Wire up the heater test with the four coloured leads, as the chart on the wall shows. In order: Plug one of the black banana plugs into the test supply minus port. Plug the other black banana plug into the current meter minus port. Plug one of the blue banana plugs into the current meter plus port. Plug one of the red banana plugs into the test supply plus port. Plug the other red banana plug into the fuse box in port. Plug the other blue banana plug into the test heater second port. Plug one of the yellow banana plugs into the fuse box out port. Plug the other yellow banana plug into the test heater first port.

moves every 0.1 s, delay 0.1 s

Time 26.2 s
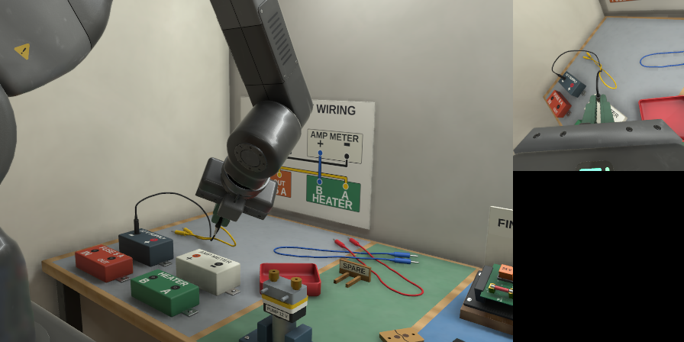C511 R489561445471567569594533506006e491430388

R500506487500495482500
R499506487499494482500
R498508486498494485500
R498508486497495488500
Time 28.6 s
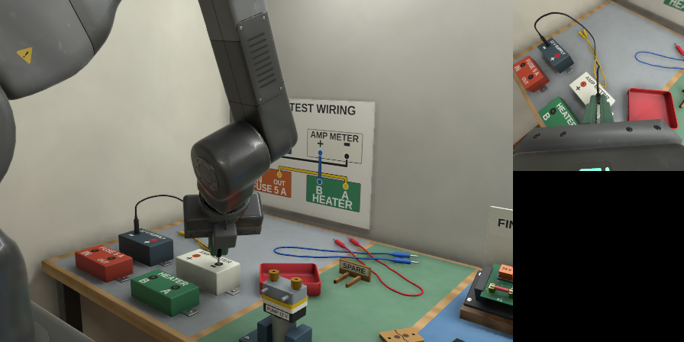C511 R489572437488575565598500518006e494434390

R499510499
R499511499498500499500
hold
R499508500
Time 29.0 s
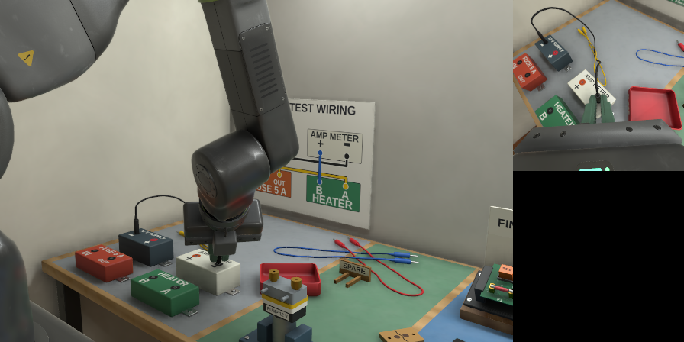C511 R489574437489575565598499518008e496436392

R499507500497500500500
hold
hold
R499503499499500500500
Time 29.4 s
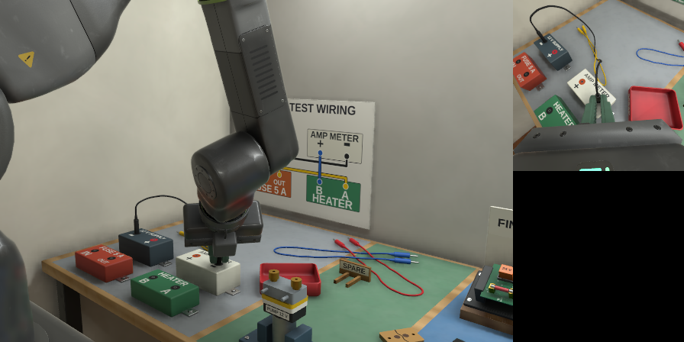C511 R489574437489575565598500518008e495436392

R500500499500500500516
R500499499
hold
hold
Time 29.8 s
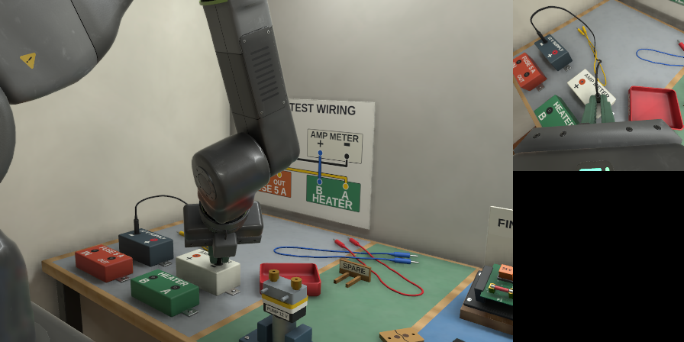C511 R489574437488575566598500518008e496436392

R499499500500500500500
R499499500
R500497498
R502488491500501500500
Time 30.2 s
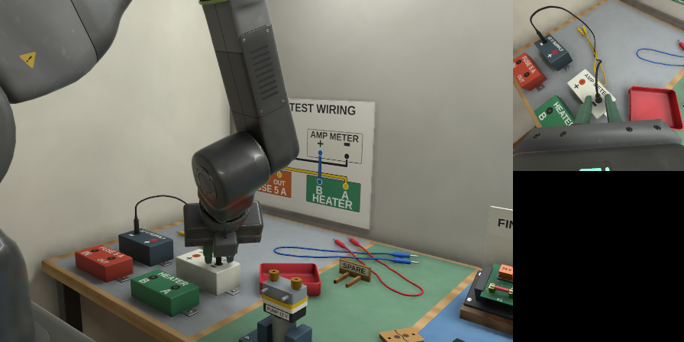C511 R489574437488575565598500518024e495436392

R506479485501501499500
R515472488502496496500
R524471497503490494514
R528478506502486493500
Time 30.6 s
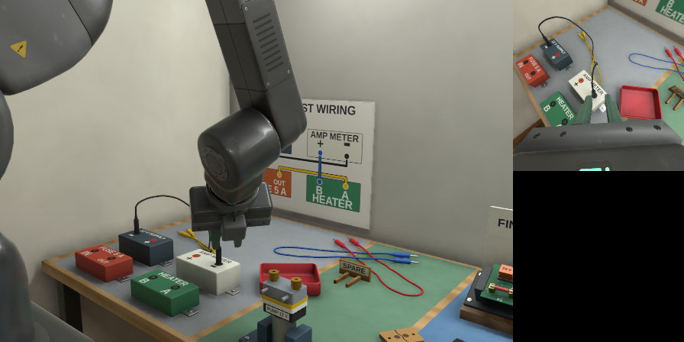C511 R494565432489574567598496521024e493429384

R527487511499484493500
R527493513497484493500
R527496513495484492500
R526499512493484491500
